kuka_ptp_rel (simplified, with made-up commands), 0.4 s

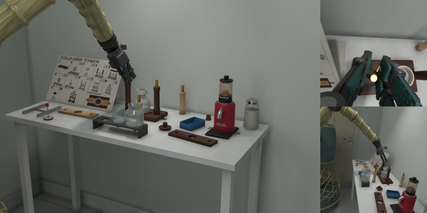R joints 130 12 41 97 98 32 61, 863 49 182, 51 17 -84, 32 -95 0, 19. Torso joints 510. Camera 122 -1739 631, 43 85 -30, 89 -45 0

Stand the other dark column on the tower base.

PTP_REL {A1 2.68, A2 4.36, A3 2.75, A4 2.88, A5 3.96, A6 3.53, A7 -8.72}
GRIP(58.7)
